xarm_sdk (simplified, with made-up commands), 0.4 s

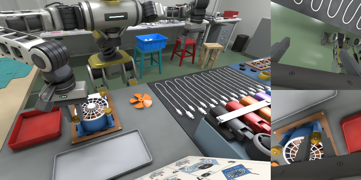R 445 -294 895, 0 0 -100, -27 -96 0, 24. L 266 381 973, 0 0 -100, 0 -100 0, 110. Base. Camera 789 -259 1223, -70 38 -60, 47 88 0
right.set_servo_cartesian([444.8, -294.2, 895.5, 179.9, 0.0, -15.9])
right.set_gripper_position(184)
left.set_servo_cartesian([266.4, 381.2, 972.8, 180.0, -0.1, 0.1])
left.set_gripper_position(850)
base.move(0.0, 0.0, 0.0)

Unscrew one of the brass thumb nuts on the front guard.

right.set_servo_cartesian([444.6, -294.4, 895.4, 179.9, 0.1, 8.1])
right.set_gripper_position(0)
left.set_servo_cartesian([266.3, 380.9, 972.2, 180.0, -0.1, 0.0])
base.move(-0.2, 0.0, 0.0)
